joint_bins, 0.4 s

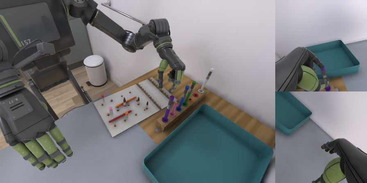R joints 73 34 -57 109 -132 99 -122, 524 -131 245, 0 0 -100, 100 0 0, 96, tips 15 -12 123, 21 106 124, 4 106 125, -13 107 122, -28 104 102. L joints 40 36 -14 99 50 -73 33, 595 231 221, 20 -47 -86, -98 -7 -19, 15, tips 15 -26 124, 16 -68 125, 6 -44 74, -10 -41 66, -22 -40 59. Torso joints 425. Base. Camera 769 -98 570, -48 49 -73, 70 71 2

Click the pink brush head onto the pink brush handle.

127 128 128 128 128 127 128 255 128 128 128 128 128 128 128 128 128 128 128 128 128 128 128 77 115 143 187 58 131 199 39 128 128 128 128 128 128 128 128 128 128 128 128 128 129 129 129 128 128 128
